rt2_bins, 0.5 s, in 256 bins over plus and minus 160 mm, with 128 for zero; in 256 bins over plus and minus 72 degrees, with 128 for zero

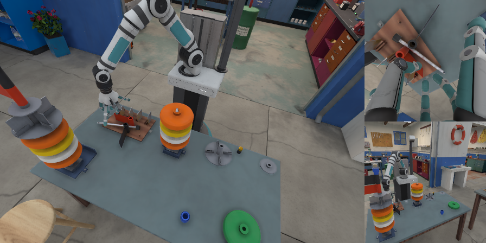R 469 -319 178, 0 0 -100, 0 -100 0, 36, tips 0 -26 146, 111 -36 131, 15 21 147, -15 21 146, -112 -36 130. Base. Camera 1009 274 913, -65 -19 -74, -37 93 8

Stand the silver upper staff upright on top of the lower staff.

0 130 100 108 128 128 93 196 128 128 128 128 128 128 128 128 128 128 128 128 128 128 128 128 128 128
